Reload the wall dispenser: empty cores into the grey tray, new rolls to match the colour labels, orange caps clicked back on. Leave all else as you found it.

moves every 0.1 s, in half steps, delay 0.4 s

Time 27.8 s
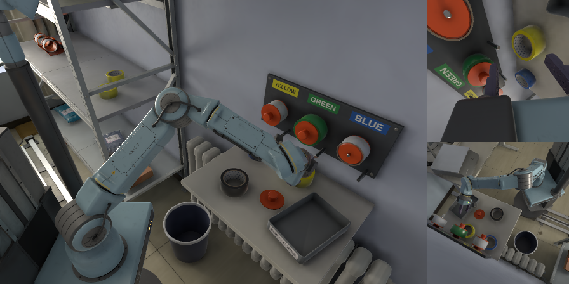C539 R580638405562551559463586464072e475596411

R540470509524500473500e527528495
R543472515523500474500
R545476519522500476500
R553488531514500485500
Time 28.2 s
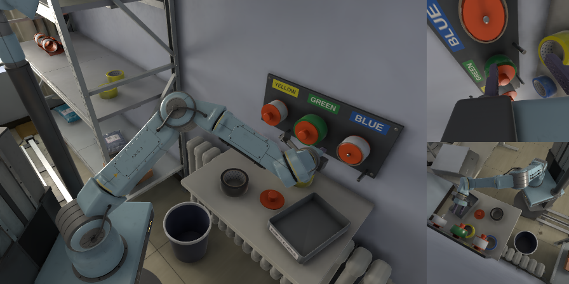C539 R587630406570526566481597482072e479597407

R559496537506502494500
R551498532
R532500520
R517500506500500500500
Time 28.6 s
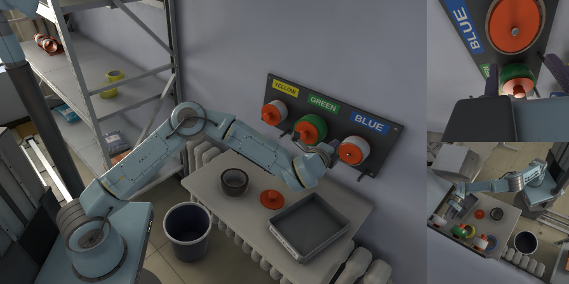C539 R597625410572502569499600498072e485604405

R508500498
hold
R501500498
R500500500500500500494
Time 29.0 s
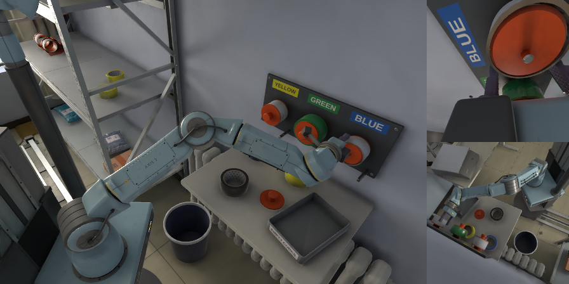C539 R606624416573500569500600500072e491611403

hold
R500500500
R500500500500500500490
hold
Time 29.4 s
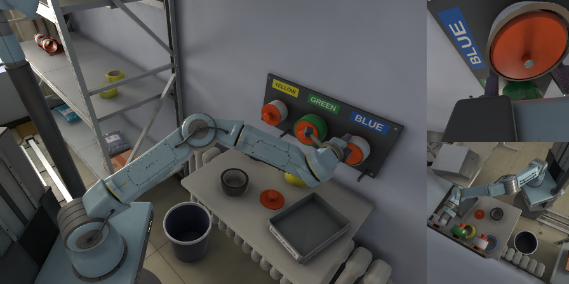C539 R607624415573500569500600500072e492611402

R500498500500500500504
hold
hold
hold
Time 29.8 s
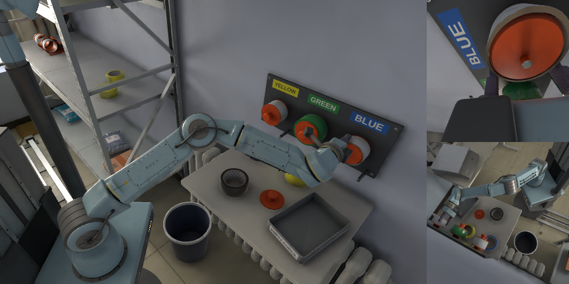C539 R607625415573500569500600500070e492611402

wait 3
R500496500
hold
hold
R492496495
R486496489
R482498484
R484498485e493494507
R489498491
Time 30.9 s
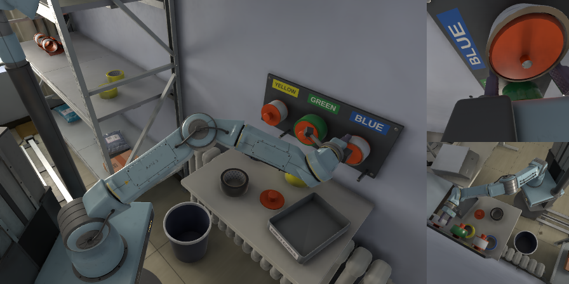C539 R607625415573500569499600500070e492611402

R492496497498500499510
R487496506
R483498513
R490502512
